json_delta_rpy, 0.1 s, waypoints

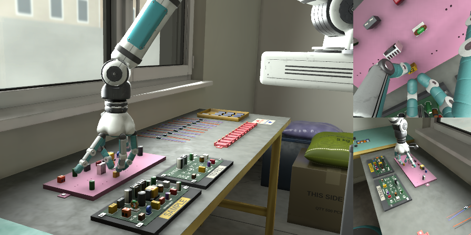R 473 408 34, 0 0 -100, -96 -29 0, 18, tips 0 -17 147, 113 -37 129, 10 14 147, -10 14 146, -113 -37 129. Camera -272 999 348, 66 -73 -18, -74 -67 3

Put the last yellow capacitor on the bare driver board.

{"arm": {"position": {"x": 0.9, "y": -0.2, "z": -6.2}, "rotation": {"roll": 0.2, "pitch": 0.1, "yaw": -0.8}, "grip": 0.11, "thumb": {"thumb_x": 0.0, "thumb_y": -0.5, "thumb_z": -0.7}, "index": {"index_x": 0.4, "index_y": 0.3, "index_z": -0.4}, "middle": {"middle_x": -0.1, "middle_y": 0.0, "middle_z": 0.0}, "ring": {"ring_x": 0.0, "ring_y": -0.1, "ring_z": 0.0}, "little": {"little_x": 0.1, "little_y": 0.4, "little_z": -0.1}}}
